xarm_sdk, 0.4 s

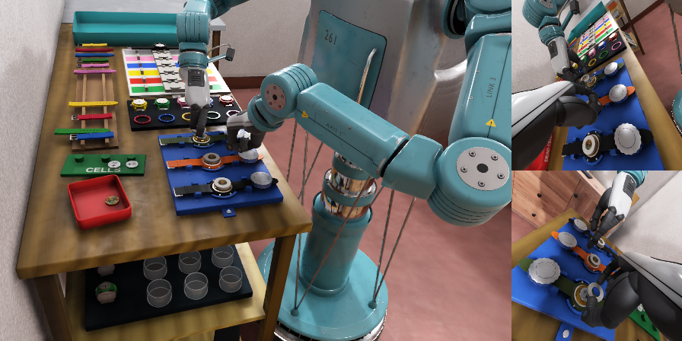R 407 -119 843, 1 0 -100, 39 92 0, 15, tips 17 25 107, 17 68 108, 7 43 65. L 383 42 857, 0 2 -100, -19 98 2, 0, tips 33 -78 94, 29 -110 121, 5 -40 64. Base. Camera 735 593 1297, -47 -67 -57, -86 51 11
right.set_servo_cartesian([406.6, -119.0, 843.0, 180.0, 0.5, 157.1])
right.set_gripper_position(134)
right.move_thumb(17.3, 25.4, 106.5)
right.move_index(17.2, 67.6, 107.8)
right.move_middle(6.5, 43.4, 64.8)
left.set_servo_cartesian([383.3, 42.4, 857.4, 178.9, -0.1, -169.1])
left.set_gripper_position(0)
left.move_thumb(32.7, -78.5, 94.2)
left.move_index(28.9, -110.0, 121.2)
left.move_middle(5.4, -40.3, 64.0)
base.move(0.0, 0.0, 0.0)

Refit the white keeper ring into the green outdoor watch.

right.set_servo_cartesian([399.5, -117.2, 842.8, 180.0, 0.3, 156.0])
right.set_gripper_position(6)
right.move_thumb(17.8, 29.6, 104.1)
right.move_index(18.3, 60.9, 105.4)
right.move_middle(6.5, 44.4, 62.5)
left.set_servo_cartesian([383.5, 42.4, 857.2, 178.9, -0.1, -169.1])
left.move_thumb(32.7, -78.4, 94.2)
left.move_index(28.6, -109.3, 121.6)
left.move_middle(5.4, -40.4, 64.2)
